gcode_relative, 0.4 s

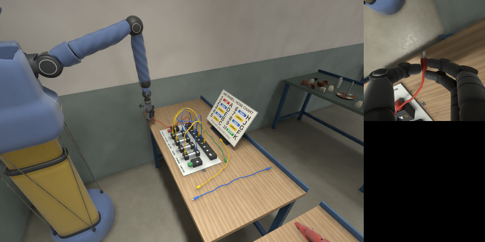R 140 -809 915, -1 0 -100, 83 -55 -1, 7, tips 0 -17 158, 15 14 160, -15 11 161. Base. Camera -1248 -524 1847, 76 -33 -57, -41 -91 -2

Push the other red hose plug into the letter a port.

G91 G1 X15.3 Y49.1 Z-50.9 A0.1 B-0.4 C9.8 S0.0
M100 (thumb) 0.0 2.1 -0.8
M100 (index) 0.0 -1.0 -1.0
M100 (middle) 0.0 -1.9 -0.7
